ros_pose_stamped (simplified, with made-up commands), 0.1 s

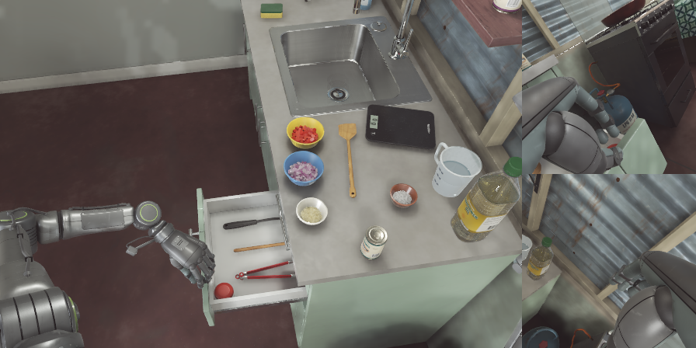R 734 35 884, 0 0 -100, 100 0 0, 114, tips 18 -13 147, 25 124 148, 5 125 149, -15 125 145, -33 123 122. L 309 481 147, 10 -35 -93, -62 71 -34, 13, tips 18 -40 148, 25 -71 150, 5 -72 149, -15 -72 145, -32 -74 130. Camera 340 -41 1300, 20 57 -80, 93 -36 -3
right_pose: {position: {x: 0.7338, y: 0.0349, z: 0.8840}, orientation: {x: -0.707, y: -0.707, z: 0.002, w: 0.001}}
right_gripper: {position: 0.1142}
right_thumb: {thumb_x: 0.0177, thumb_y: -0.0126, thumb_z: 0.1470}
right_index: {index_x: 0.0251, index_y: 0.1241, index_z: 0.1484}
right_middle: {middle_x: 0.0047, middle_y: 0.1246, middle_z: 0.1491}
right_ring: {ring_x: -0.0149, ring_y: 0.1251, ring_z: 0.1447}
right_little: {little_x: -0.0334, little_y: 0.1229, little_z: 0.1224}
left_pose: {position: {x: 0.3087, y: 0.4806, z: 0.1469}, orientation: {x: 0.331, y: -0.925, z: 0.188, w: 0.012}}
left_gripper: {position: 0.0132}
left_thumb: {thumb_x: 0.0178, thumb_y: -0.0403, thumb_z: 0.1479}
left_index: {index_x: 0.0251, index_y: -0.0711, index_z: 0.1495}
left_middle: {middle_x: 0.0047, middle_y: -0.0716, middle_z: 0.1488}
left_ring: {ring_x: -0.0148, ring_y: -0.0720, ring_z: 0.1446}
left_little: {little_x: -0.0323, little_y: -0.0738, little_z: 0.1298}

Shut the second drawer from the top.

right_pose: {position: {x: 0.7328, y: 0.0350, z: 0.8844}, orientation: {x: -0.707, y: -0.707, z: 0.001, w: 0.000}}
left_pose: {position: {x: 0.2636, y: 0.4805, z: 0.1244}, orientation: {x: 0.381, y: -0.892, z: 0.242, w: -0.028}}
left_gripper: {position: 0.0134}
left_thumb: {thumb_x: 0.0180, thumb_y: -0.0399, thumb_z: 0.1481}
left_index: {index_x: 0.0250, index_y: -0.0711, index_z: 0.1495}
left_middle: {middle_x: 0.0047, middle_y: -0.0714, middle_z: 0.1492}
left_ring: {ring_x: -0.0148, ring_y: -0.0725, ring_z: 0.1446}
left_little: {little_x: -0.0324, little_y: -0.0746, little_z: 0.1298}
